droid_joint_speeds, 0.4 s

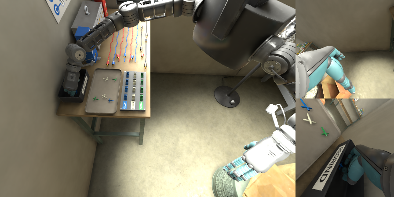R joints 75 38 -81 51 96 -41 -55, 763 -331 10, 30 -22 -93, 60 80 1, 3, tips 18 33 106, 18 59 107, 6 44 65, -10 42 58. L joints -11 70 33 133 69 -87 30, 424 394 187, 0 0 -100, -100 0 0, 96, tips 15 12 123, 21 -106 124, 4 -106 125, -13 -107 122. Torso joints 261. Camera 731 234 700, -35 -36 -87, -78 62 5

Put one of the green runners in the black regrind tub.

[0.05, 0.02, 0.01, 0.04, -0.02, -0.05, 0.04, 0.94, 0.000, 0.000, 0.000, 0.000, 0.002, 0.002, 0.000, 0.001, 0.012, 0.000, -0.003, 0.011, 0.00, 0.00, 0.00, 0.00, 0.00, 0.00, 0.00, 0.00, 0.000, 0.000, 0.000, 0.000, 0.000, 0.000, 0.000, 0.000, 0.000, 0.000, 0.000, 0.000, 0.000]
